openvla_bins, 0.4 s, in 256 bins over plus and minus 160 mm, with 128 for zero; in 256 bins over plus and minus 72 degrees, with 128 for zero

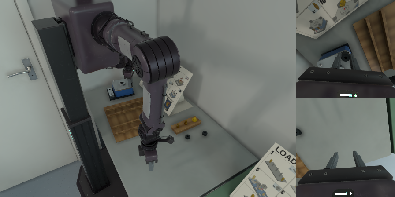R 7 286 864, 2 79 61, 18 60 -78, 48. L -123 -101 1360, 2 79 61, -16 60 -78, 26. Base. Camera 1590, -2 -79 -61

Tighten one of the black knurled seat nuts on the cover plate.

128 128 128 128 128 128 111 128 128 128 129 184 171 1 128 128 128
